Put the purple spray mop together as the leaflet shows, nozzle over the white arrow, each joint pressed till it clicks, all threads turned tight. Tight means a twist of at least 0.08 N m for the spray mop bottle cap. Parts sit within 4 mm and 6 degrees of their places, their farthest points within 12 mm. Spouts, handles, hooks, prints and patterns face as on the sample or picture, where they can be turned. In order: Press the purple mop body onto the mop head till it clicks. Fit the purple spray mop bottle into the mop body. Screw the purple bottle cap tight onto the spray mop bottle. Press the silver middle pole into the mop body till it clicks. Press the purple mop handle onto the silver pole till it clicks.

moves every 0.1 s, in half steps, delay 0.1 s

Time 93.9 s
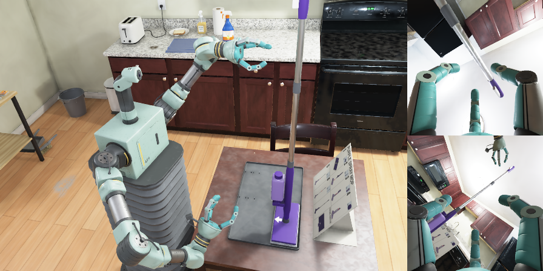C536 R497759489553438558536455418096t500444646i548528646m452528647e419747433 L542630545589493455545498589065t500541647i535480646m465480647e494662635

hold
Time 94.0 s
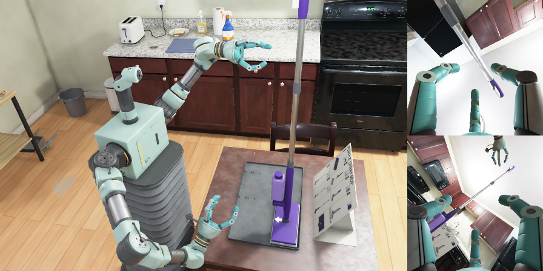C536 R497759489553438558536455418096t500444646i548528646m452528647e419747433 L542630545589493455545498589065t500541647i535480646m465480647e494662635

done
